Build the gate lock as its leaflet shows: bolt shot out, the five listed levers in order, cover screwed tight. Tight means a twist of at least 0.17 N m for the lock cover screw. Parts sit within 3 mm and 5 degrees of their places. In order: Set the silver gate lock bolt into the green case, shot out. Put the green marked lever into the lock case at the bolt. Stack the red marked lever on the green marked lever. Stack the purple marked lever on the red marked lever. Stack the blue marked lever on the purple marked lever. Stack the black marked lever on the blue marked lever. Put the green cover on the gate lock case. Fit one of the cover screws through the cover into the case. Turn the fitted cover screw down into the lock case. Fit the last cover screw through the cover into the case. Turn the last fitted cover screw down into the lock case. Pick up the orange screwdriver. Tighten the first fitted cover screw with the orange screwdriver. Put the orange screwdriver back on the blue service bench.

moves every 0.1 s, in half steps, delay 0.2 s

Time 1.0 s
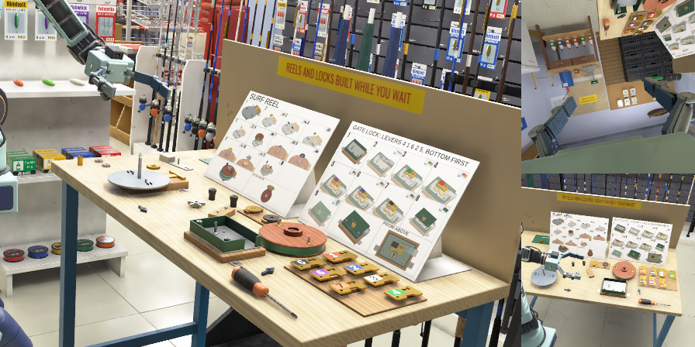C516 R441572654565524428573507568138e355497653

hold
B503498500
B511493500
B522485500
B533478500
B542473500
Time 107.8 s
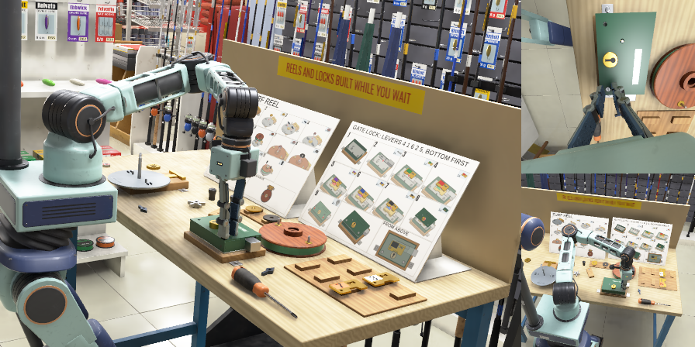C516 R497637626500600500546500589017e467562708

R499500502500390500500e489466494
R500500500500386500500
R500500500500388500500e489464490
R500500500499390502500
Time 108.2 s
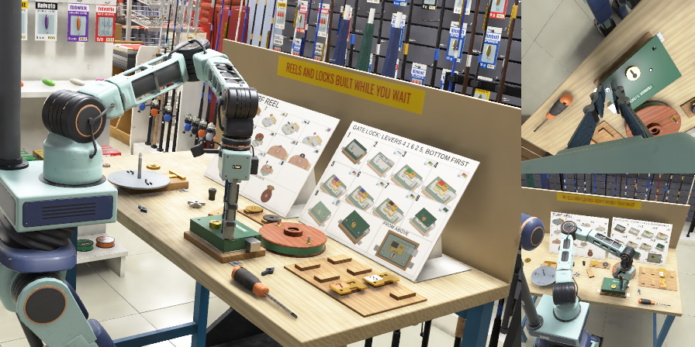C516 R497637626500600500464500593017e464554707

R500498500499388502500e488462487
R500498500502386501500
R500500500502388501500e488456481
R500500500500388500500
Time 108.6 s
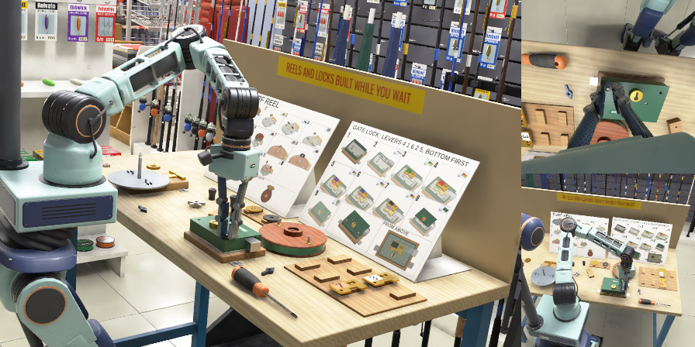C516 R497637626499600500407499536017e462545703

R500500500500390500500e484458479
R500500500500390500500
R500500500499388502500e484456473
R500498500499386502500
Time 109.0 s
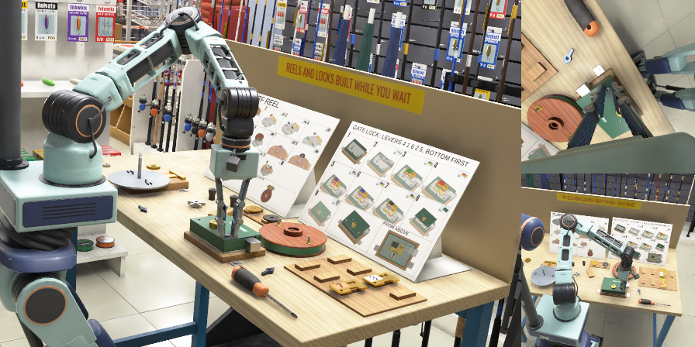C516 R497637626500600500416500446017e458535698

R500500500500386500500e482454466
R500500500500388500500
R499500502500388500500e480458459
R500500500500390500500
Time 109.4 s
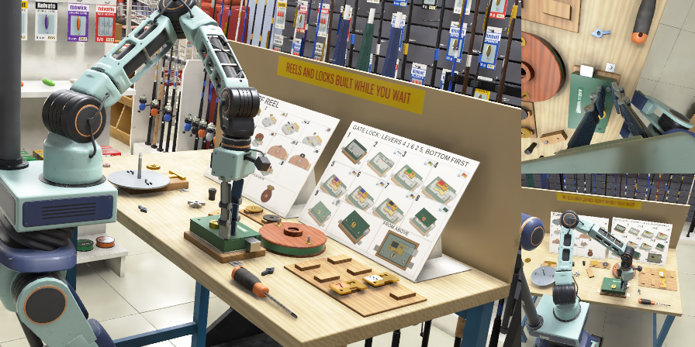C516 R497637626500600500475500403017e454525691

R498500499499388502500e482460454
R500500500499388502500
R500500500500390500500e482468454
R501500498500390500500
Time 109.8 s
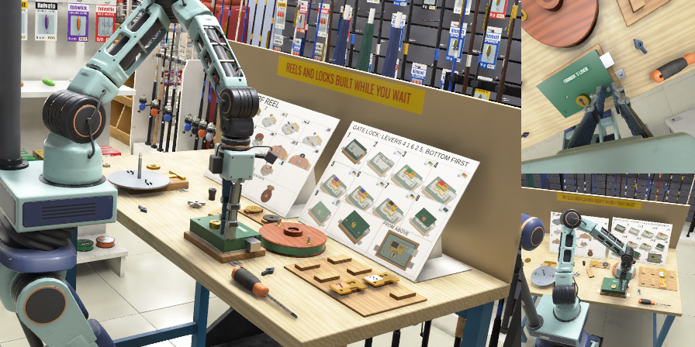C516 R496637626499600500556501417017e450516680

R500500500500388500500
R500500500500390500500e484476456
R500500500500388500500
R499502502500404500500
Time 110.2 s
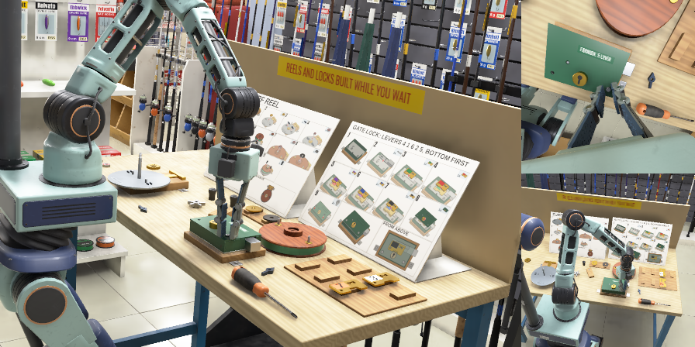C516 R496637626500600500599500486017e446510670

R500502500500448500500
hold
hold
R500502500500502500491
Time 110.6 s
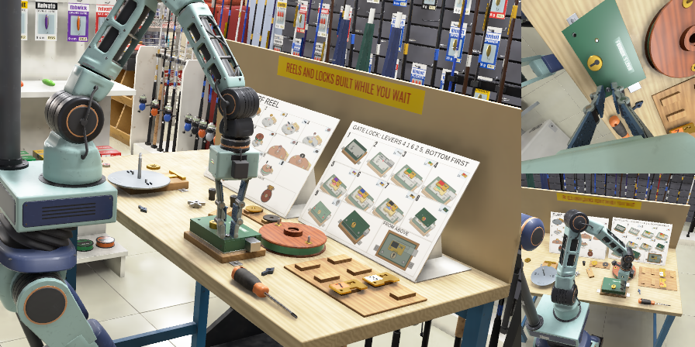C516 R496637626500600500592500540017e445508665

R500502500500502500491
R500502500500500500491
R500500500500500500489
hold
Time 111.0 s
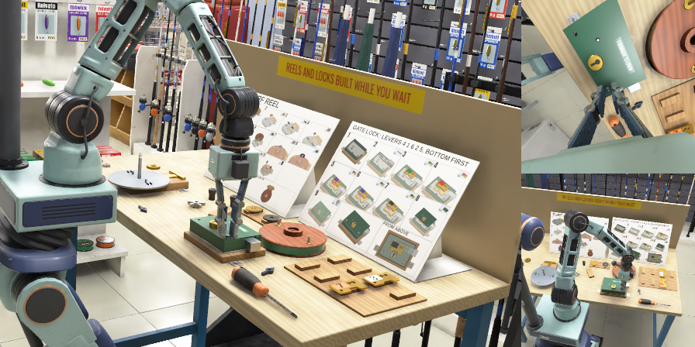C516 R496638626500600500592500540010e445508665

hold
R500500500500504500500
R500500500500538500500e507508522
R500500500500582500500
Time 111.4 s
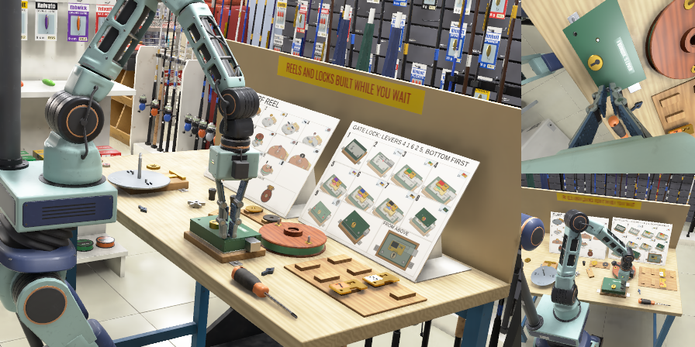C516 R496638626500600500592500539009e445508665

R500498500500606500500
R500498500500610500500e515526548
R500498500500610500500
R500498500500610500500e519532553
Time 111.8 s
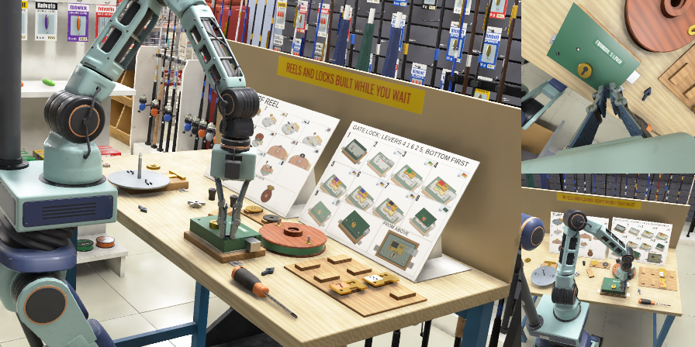C516 R497638626500600501598500479009e448512673

R500498500500610500500
R500498500497610501500
R497498501497612501500e519544553
R497498501500612500500
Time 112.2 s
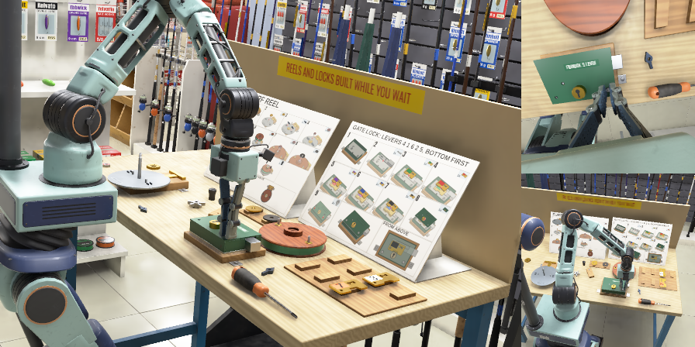C516 R497638626500600501550501414009e452519684

R497498501500610500500e518546545
R497498501500612500500
R497498501500612500500e518548540
R497498501500612500500
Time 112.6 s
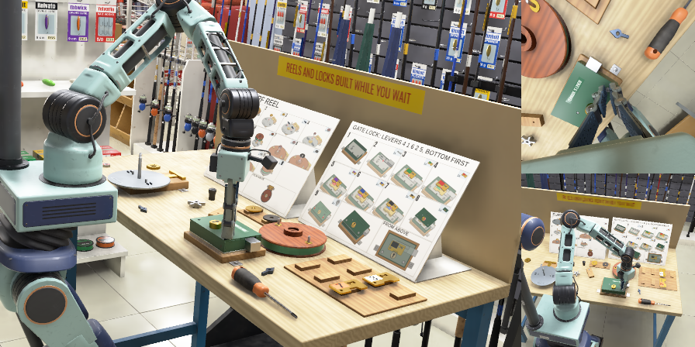C516 R497638626500600500470500405009e456529693

R497498501500612500500e517550536
R499498502500610500500
R499498502500612500500
R499498502500612500500e514548526
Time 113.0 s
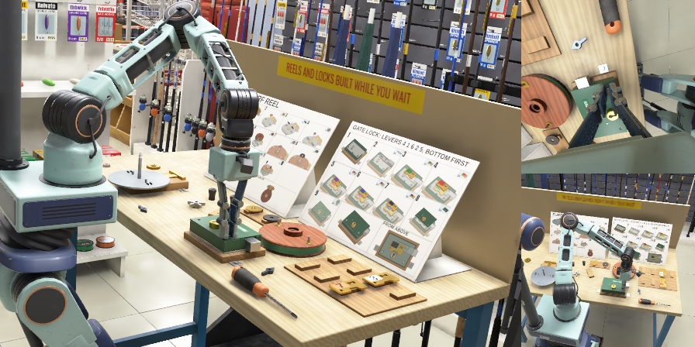C516 R497638626500600501405500469009e460539700

R499498502500612500500
R499498502497610501500e512546519
R499498502500612500500
R499498502500612500500e509538516
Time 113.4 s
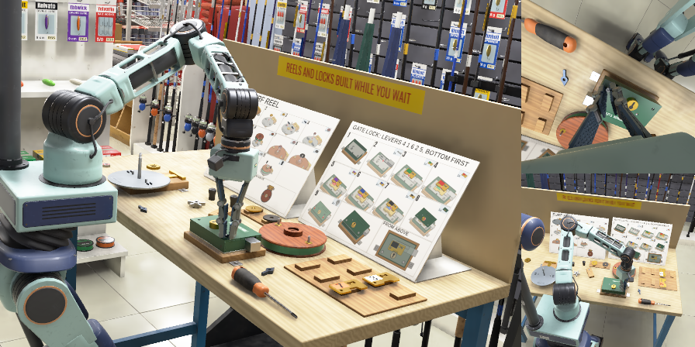C516 R497638626500600501409500541009e463549705

R499498502500612500500
R499498502498610499500e509542512
R499498502498612499500
R499498502498612499500e507538511
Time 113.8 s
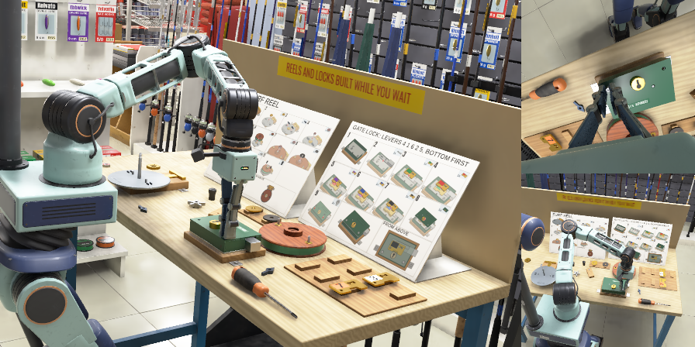C516 R497638626500600501469499595009e465557707

R499498502500614500500
R499498502500612500500e509534505
R499498502500612500500
R499498502498612499500e505532504
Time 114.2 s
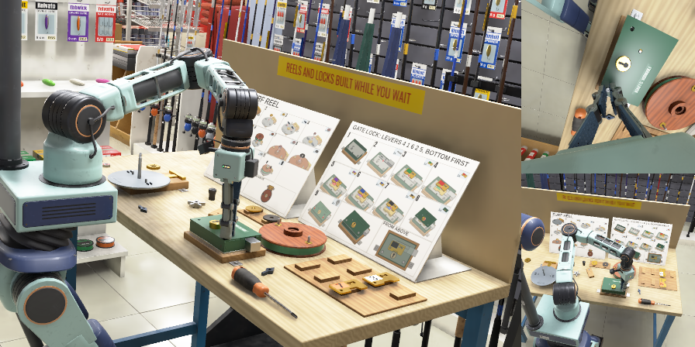C516 R497638626500600501550500587009e467565709

R499498502499576502500
R500498500499530502500
hold
hold
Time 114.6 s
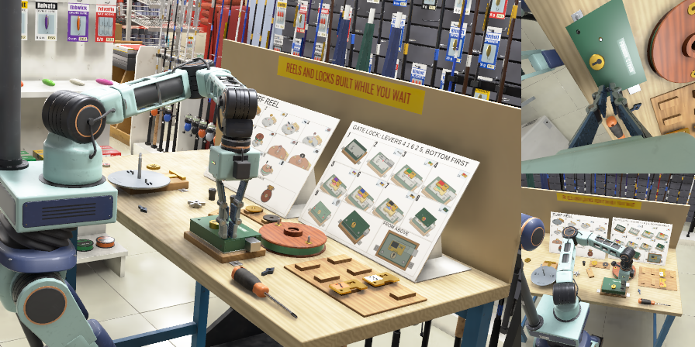C516 R497638626499600500592500539009e468569709

R500498500500500500517
R499496502
R500492500
R500492500
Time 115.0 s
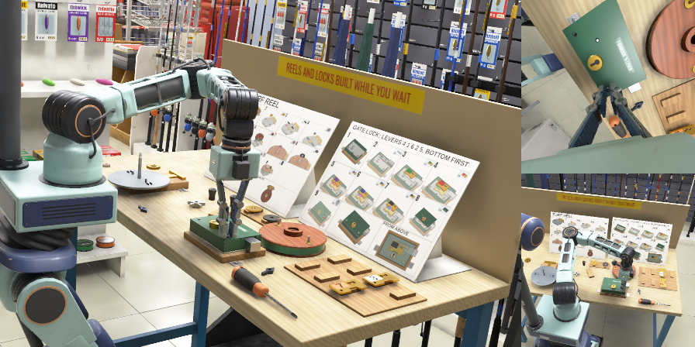C516 R497637626500600500592500539021e468569709

R500494500
hold
hold
hold
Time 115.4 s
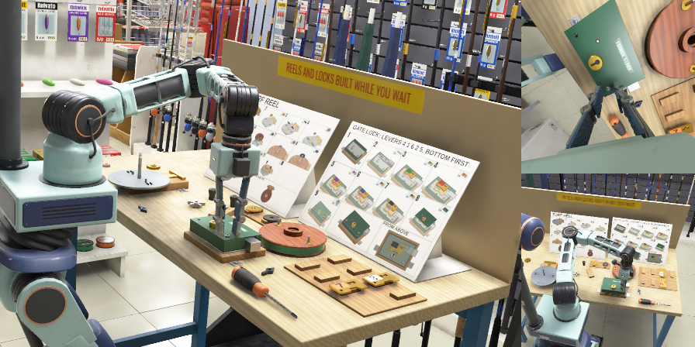C516 R497636626499600500592500539026e468568709

R498488499
R499474502500496500500
R499464515500480500500e486486510
R499464534500460500500
R495478557500432500500
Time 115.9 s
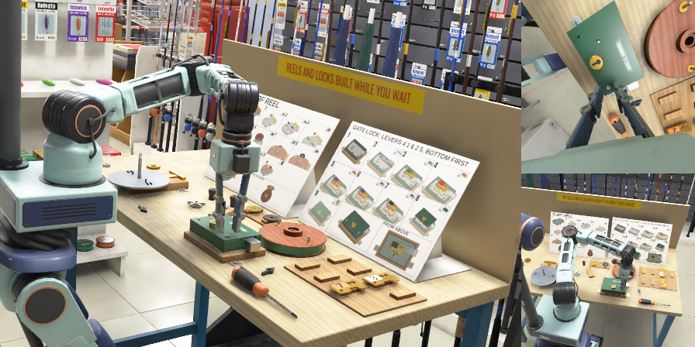C516 R497631628500600500589500545026e466566710

R494492576500406500500e430476548
R494502585500394500500e421480549
R495504587499390502500e419480544
R494504589501390503500e417474537
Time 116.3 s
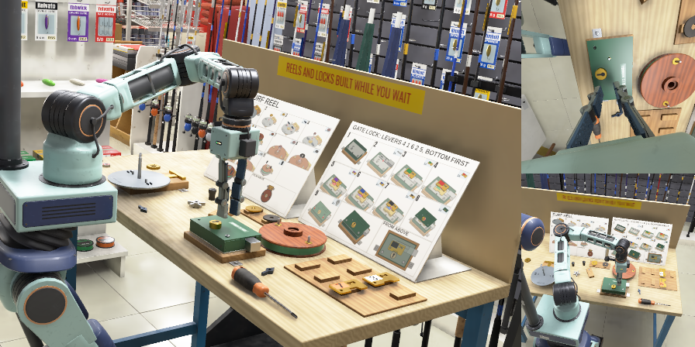C516 R496628640500600500554500584026e452561719

R495504592502388501500e417472530
R494506589502390501500e419474525
R493506591502386501500e422472517
R494506589500388500500e424472511
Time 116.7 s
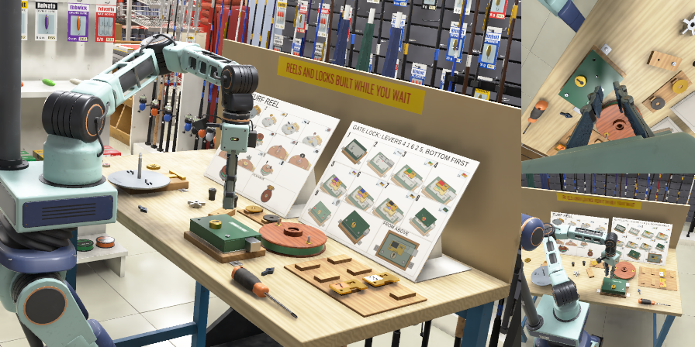C516 R495629660500600500474500597026e434556726

R494504589500390500500e430472505
R495504592500388500500e439474500
R494506589500388500500e444476497
R494508583501396503500e455476495
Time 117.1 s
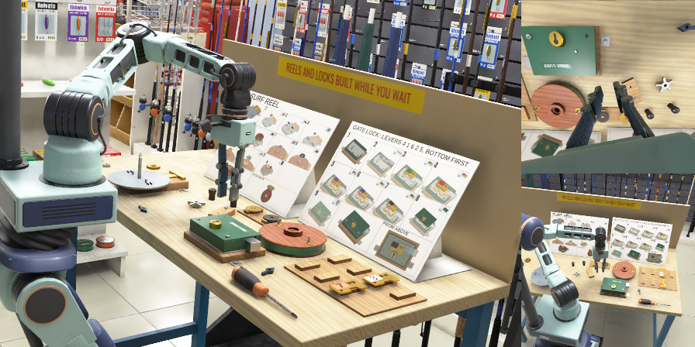C516 R493631679500600499410500544026e418550728

R494514576501406503500e467478492
R498524554502434501500e480490497
R497534533502460501500
R500532513501482498500
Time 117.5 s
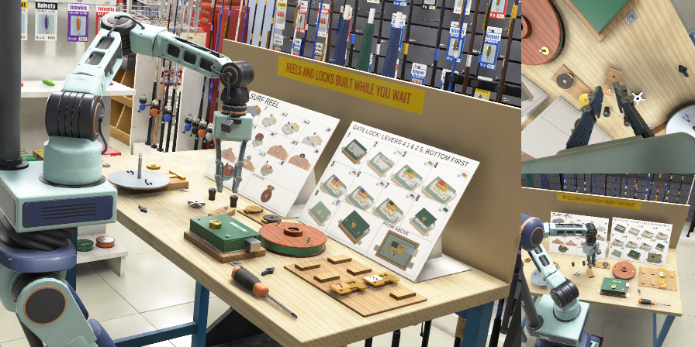C516 R492633696500600499404499472026e411547727

R501522503
R500510500
R501504498
hold
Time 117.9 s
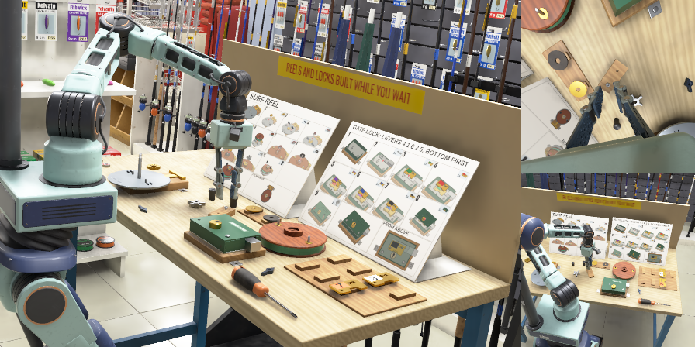C516 R492639699500600499408500461026e411548728

hold
R499500502500490500500
R499500502499480502500
R502500501499464502500e504490495
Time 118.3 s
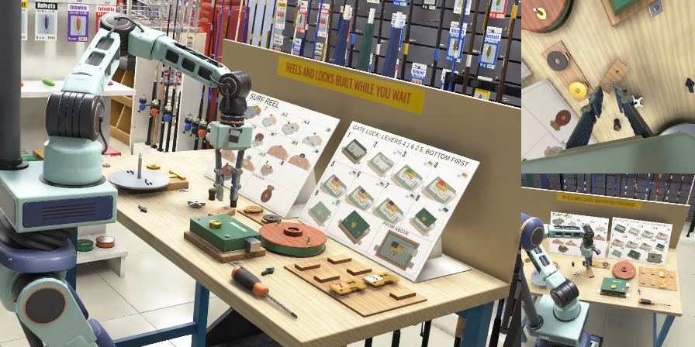C516 R492639699501600500408500460026e411548728

R502500501500452500500
R501500503500444500500
R501498503500440500500e504480489
R504498501500440500500
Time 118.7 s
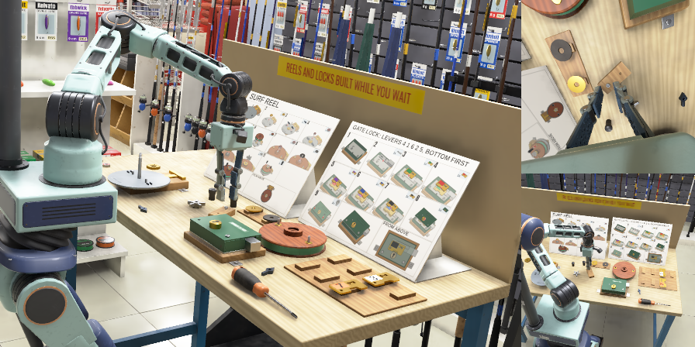C516 R492639699500600500424500435026e412544726

R502500501500446500500
R502500501500460500500e505488493
R500500500499476502500
R499500502500486500500
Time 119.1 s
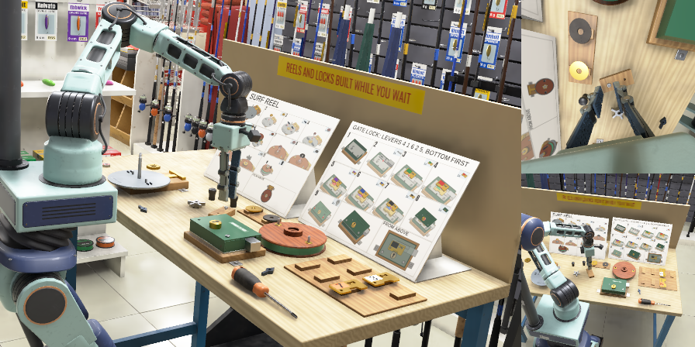C516 R492639700500600500459500409026e413540724

hold
R500500500500500500500
hold
R501502498
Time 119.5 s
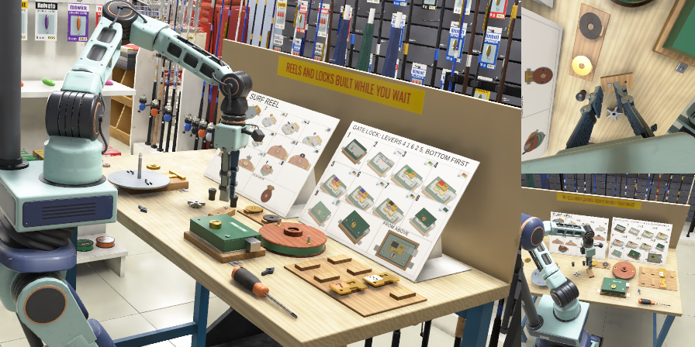C516 R492639700500600500465500406026e413540723

R499508497
R498516495
R499520496
R499522497
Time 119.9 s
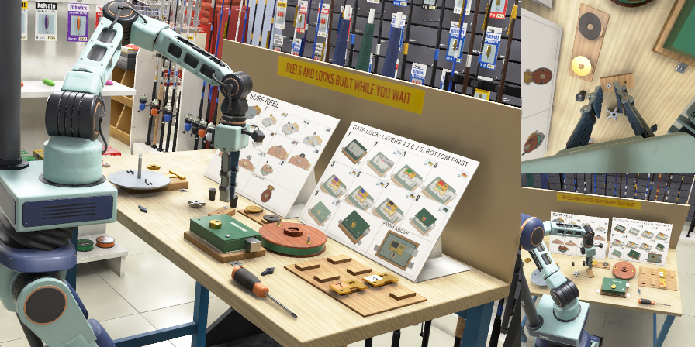C516 R492640699500600500465500406026e414540723

R499520502
R500518500
R500510500
hold
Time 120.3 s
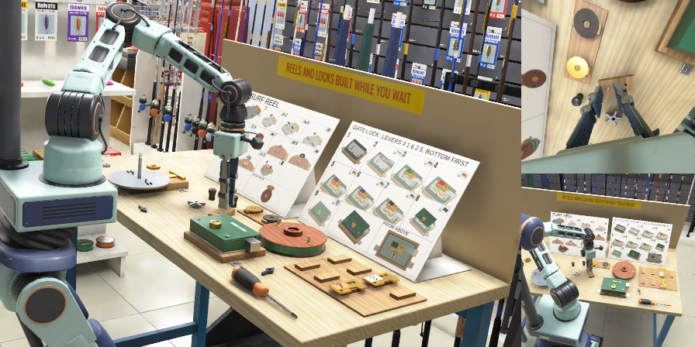C516 R492645699500600500465500406026e415542724

hold
R500500500500500500474
hold
hold
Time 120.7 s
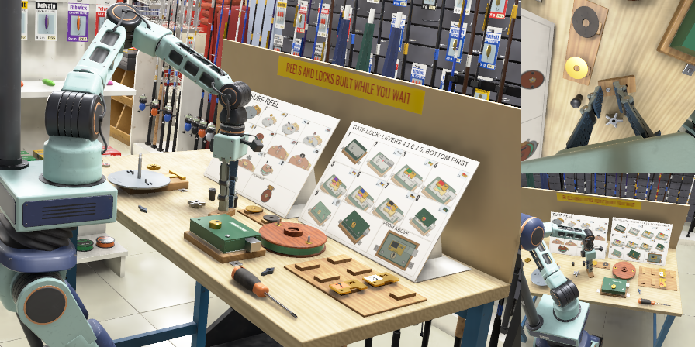C516 R492646699500600500465500406021e415542724

hold
hold
hold
R500498500
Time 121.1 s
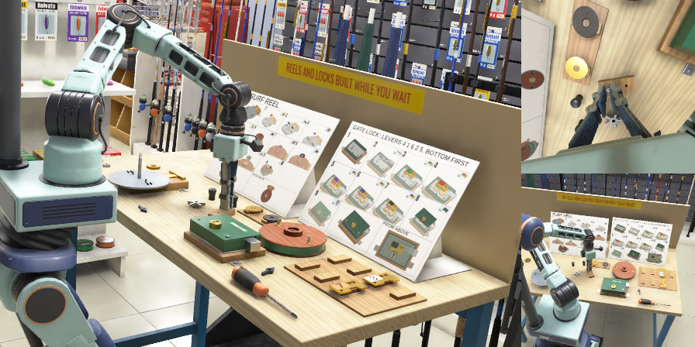C516 R492646699500600500465500406009e415542724

R500486500
R500470500e491492497
R498448499e484484492
R499434496500496500500e483472483
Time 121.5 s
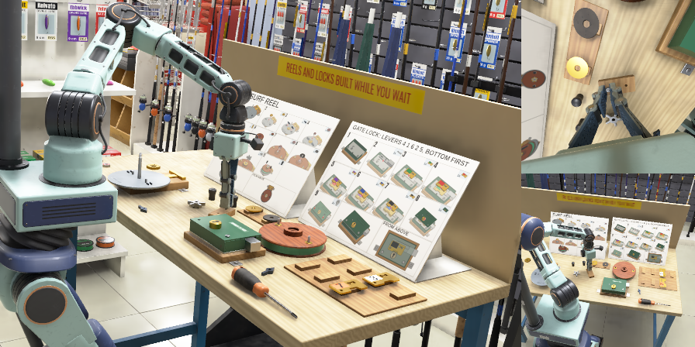C516 R492643699500600500465500406009e414541724

R497438484500476500500e486462474
R492452470499452502500e492454468
R486472449497426501500e501444456
R483490433497404501500e509434444
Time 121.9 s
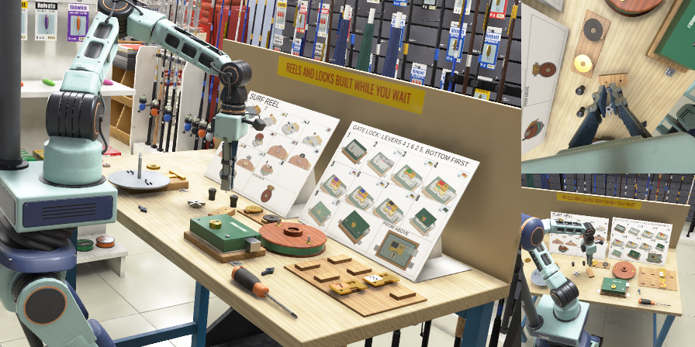C516 R491629694500600500490500401009e411533718

R482500426499392502500e514432435
R480502425497386501500e515430422
R482502426498388499500e512432413
R480500425498388499500e514438405
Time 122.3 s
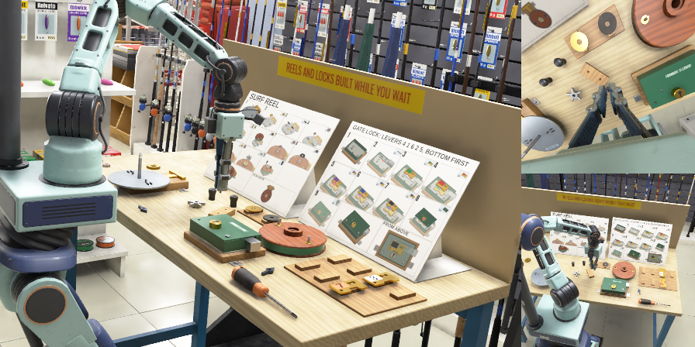C516 R487629680500600501557501418009e413517704

R480502425497388501500e512442398
R482502426497388501500e511450396
R482502424498386499500e507456390
R481502428498392499500e503464395
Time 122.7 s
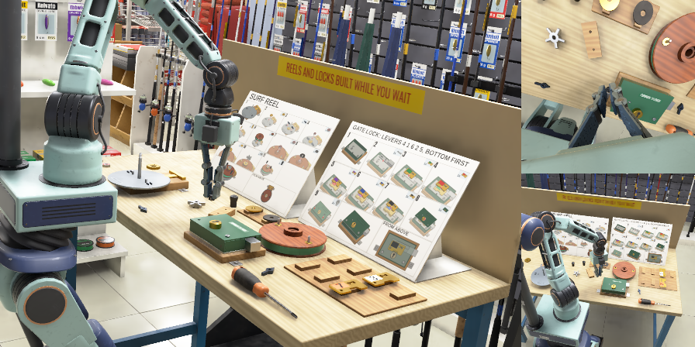C516 R483629664499600501599501488009e417504681

R483508441498412499500e504478423
R489514458497436501500
R493516476496462501500
R498514489498484499500
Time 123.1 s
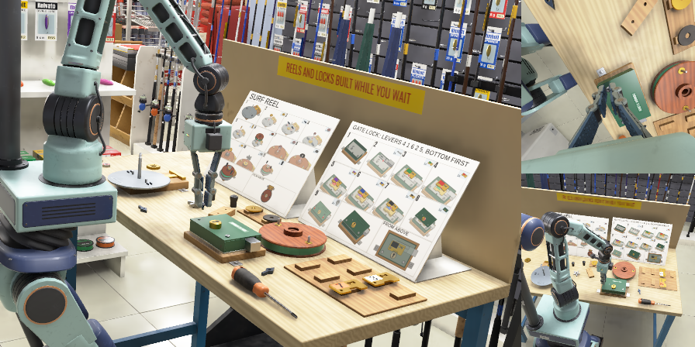C516 R479631651500600501583500555009e418499663

hold
R500502500500500500500
hold
hold
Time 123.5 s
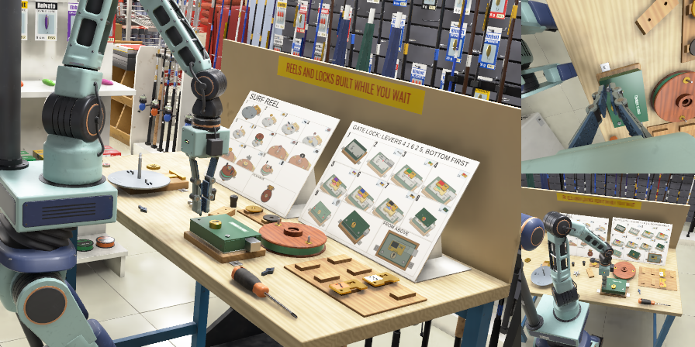C516 R479633650500600500581500558009e419499663

hold
R500504500
R498508499
R496512499
R496510499
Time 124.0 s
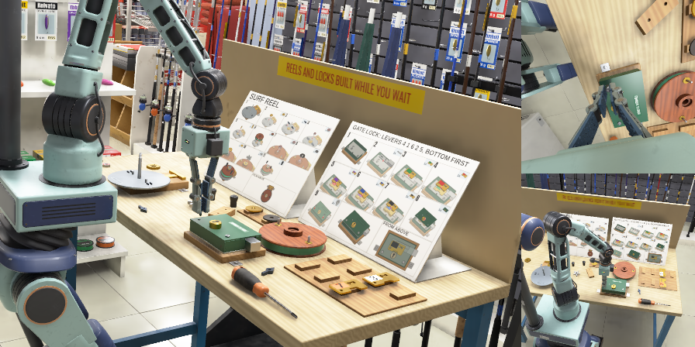C516 R479633650500600500581500558009e420500664

R498508499
R500508500
R500510500
R500508500
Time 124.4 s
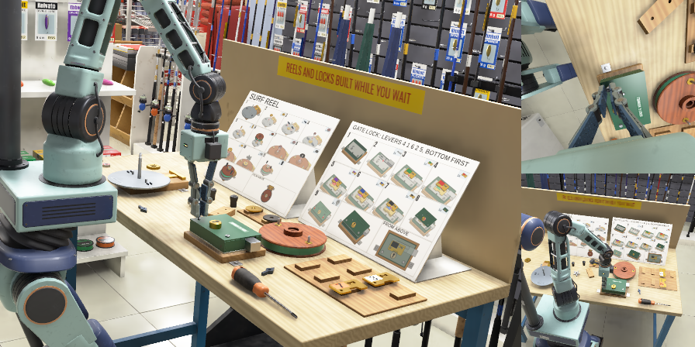C516 R478636650500600500581500558009e422500666

R500506500
R500504500
R499504502
R500500500
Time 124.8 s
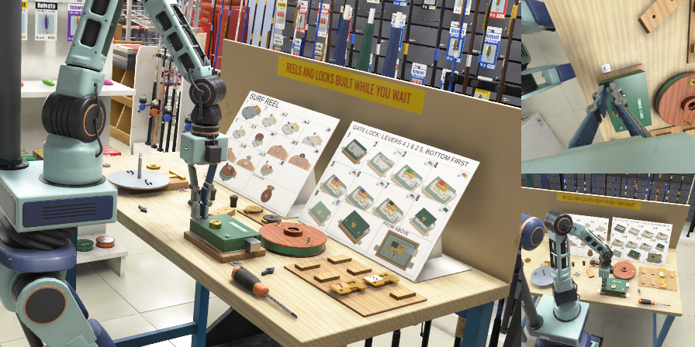C516 R478637650500600500582500558009e423501667

hold
hold
hold
hold
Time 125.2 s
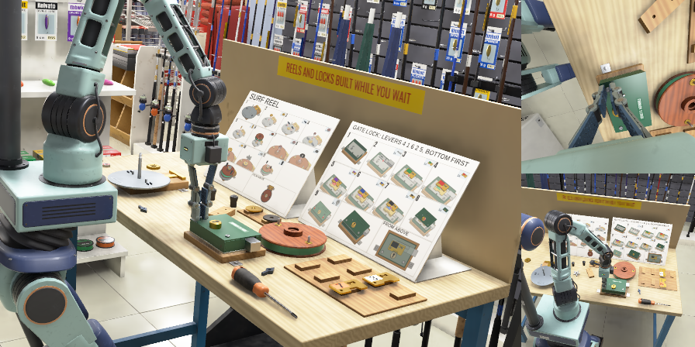C516 R478637650500600500582500558009e423501667

hold
R497500501501546503500
R497500501501594503500e504512544
R497500501500612500500
R497500501500616500500e503524569
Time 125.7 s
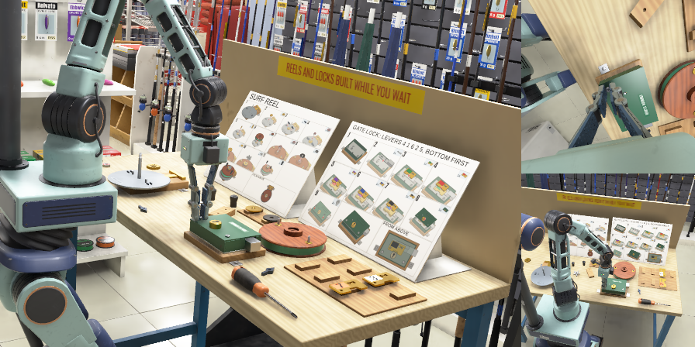C516 R478637650500600501598500517009e424502671

R497500501499616502500
R496500501499616502500e508538581
R496500501499614502500
R496500501499614502500e511548578
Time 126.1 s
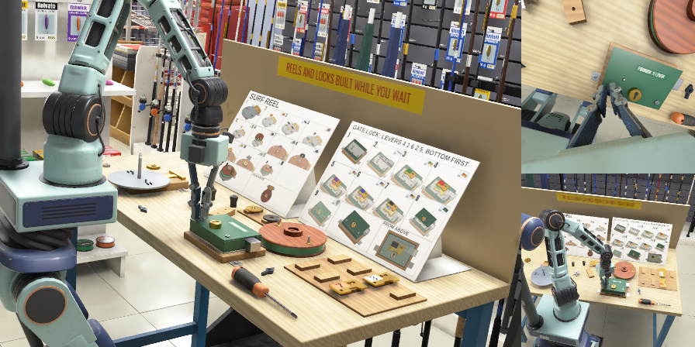C516 R479637650500600501583501444009e425508685

R496500501499614502500
R496500501499616502500e512558574
R496500501499614502500
R495500502499616502500e513562564
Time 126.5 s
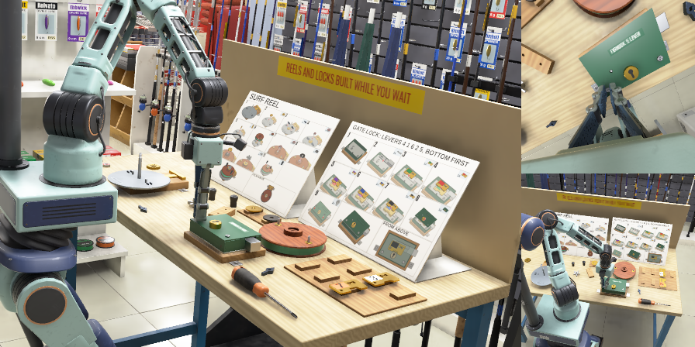C516 R479637650500600501513501401009e427518701

R493500502499614502500
R493500502499614502500e516560552
R493500502499614502500
R493500502499616502500e513560541
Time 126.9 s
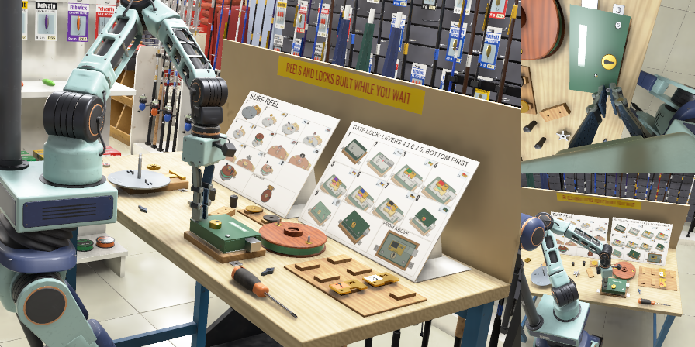C516 R479637650500600500433500426009e430531713

R493500502500616500500
R493500502500614500500e514560532
R493500502500614500500
R495500502499614502500e515556524
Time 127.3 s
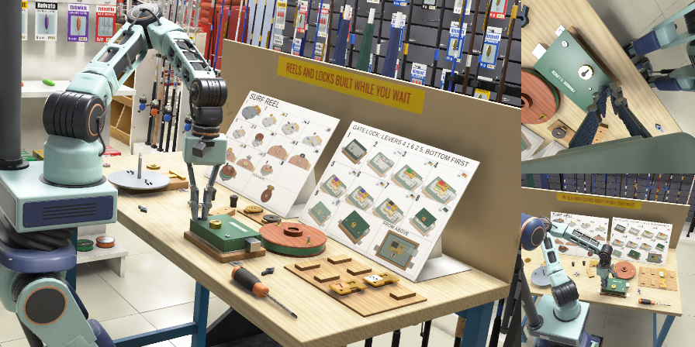C516 R479637650500600500400500502009e433543721

R495500502501616503500
R495500502500616500500e513554517
R493500502500616500500
R493500502500616500500e512550513
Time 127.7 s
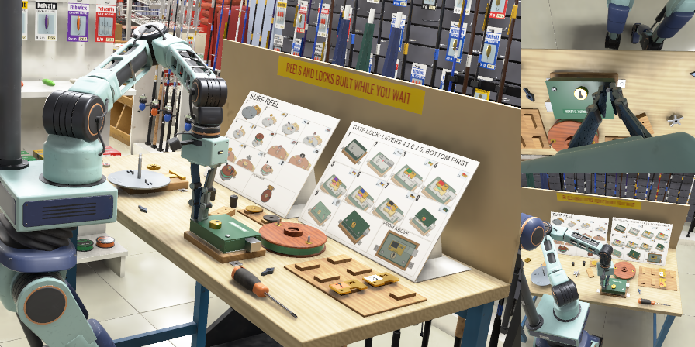C516 R479637650500600500445500584009e436554725

R493500502499614502500
R495500502499616502500e514550507
R493500502499616502500
R493500502499610502500e511544506
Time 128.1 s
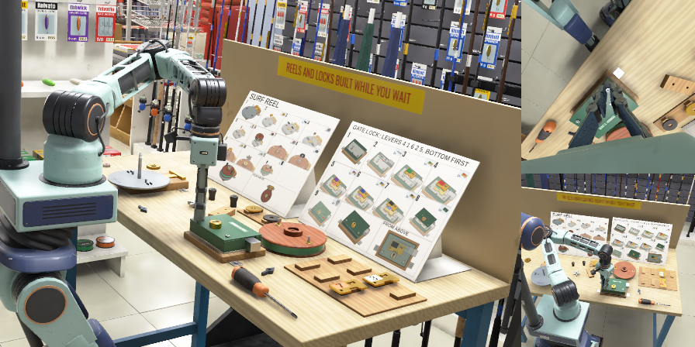C516 R479637650500600500517500599009e438565728

R493500502500584500500
R493500502499560502500
R493500502501546503500
R494500500501544503500e509514499
